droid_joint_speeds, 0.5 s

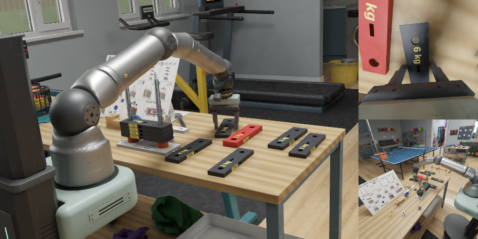R joints -6 68 -8 52 10 57 -24, 753 38 795, 7 2 -100, -37 93 0, 68. Torso joints 498. Base. Camera -554 -801 1294, 74 61 -28, 61 -79 -9

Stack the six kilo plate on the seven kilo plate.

[0.00, 0.00, 0.00, 0.00, 0.00, 0.00, 0.00, 0.60, 0.000, 0.000, 0.000, 0.000]
